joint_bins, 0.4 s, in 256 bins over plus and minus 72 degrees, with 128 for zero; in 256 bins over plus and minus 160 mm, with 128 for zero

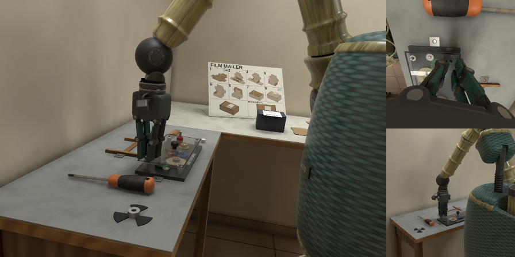R joints 159 -4 17 127 -4 -32 130, 557 -77 51, 0 0 -100, 94 -34 0, 15. Torso joints 450. Base. Camera 405 589 293, 7 -97 -25, -99 -9 9

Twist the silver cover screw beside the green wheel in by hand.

120 145 139 125 90 121 74 34 128 128 128 128
